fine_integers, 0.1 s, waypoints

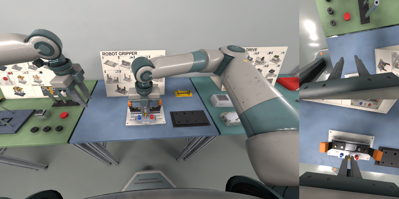R 438 1 86, 0 0 -100, -1 -100 0, 12. L 482 291 157, 0 0 -100, 100 -3 0, 43. Base. Camera 135 -3 528, 67 -4 -74, -6 -100 0
43757,82,8609,31408,-117,-2,1151,48205,29123,15681,22509,21879,-12,4326,0,0,0

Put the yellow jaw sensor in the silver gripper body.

43753,80,8292,31389,-172,76,25,48213,29152,15668,22486,21828,-57,4326,-8,22,-1
